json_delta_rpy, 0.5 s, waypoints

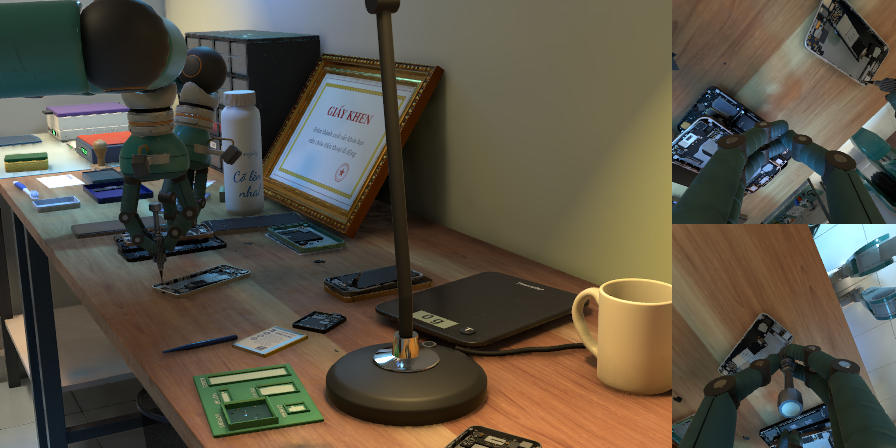R 490 -68 68, 1 0 -100, -90 44 -1, 4, tips 0 -11 145, 12 10 146, -12 11 146. L 552 70 53, -28 -13 -95, -70 -65 29, 0, tips 0 5 145, 12 -3 147, -12 -5 146. Base. Camera 172 -1256 391, 43 87 -25, 90 -45 -2

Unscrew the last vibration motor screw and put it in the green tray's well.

{"right": {"position": {"x": -0.3, "y": -0.5, "z": -3.2}, "rotation": {"roll": 0.0, "pitch": 0.1, "yaw": 0.0}, "grip": 0.00, "thumb": {"thumb_x": 0.0, "thumb_y": 20.6, "thumb_z": -10.7}, "index": {"index_x": 0.0, "index_y": -15.9, "index_z": -7.7}, "middle": {"middle_x": 0.0, "middle_y": -16.2, "middle_z": -7.2}}, "left": {"position": {"x": -0.4, "y": 0.0, "z": -0.9}, "rotation": {"roll": 0.0, "pitch": 0.1, "yaw": 0.0}, "thumb": {"thumb_x": 0.0, "thumb_y": -2.2, "thumb_z": -0.4}, "index": {"index_x": 0.0, "index_y": 2.1, "index_z": -0.6}, "middle": {"middle_x": 0.0, "middle_y": 1.1, "middle_z": -0.7}}, "base": {"forward": 0.2, "left": 0.0, "turn_left": 0.0}}
